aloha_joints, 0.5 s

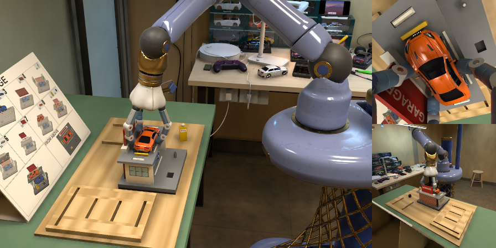R joints 45 53 71 102 -62 60 -55, 564 19 120, 16 1 -99, -18 98 -2, 59, tips 0 -35 145, 36 19 147, -31 17 146. Torso joints 540. Base. Camera 610 977 684, -14 -86 -49, -99 16 0
[0.791, 0.927, 1.235, 1.782, -1.073, 1.053, -0.954, 0.41, 0.000, -0.035, 0.145, 0.036, 0.019, 0.147, -0.031, 0.017, 0.146, 0.540, 0.000, 0.000, 0.000]

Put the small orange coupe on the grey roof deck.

[0.791, 0.927, 1.235, 1.783, -1.076, 1.051, -0.952, 0.47, 0.000, -0.040, 0.145, 0.041, 0.022, 0.147, -0.035, 0.020, 0.146, 0.540, 0.000, 0.000, 0.000]
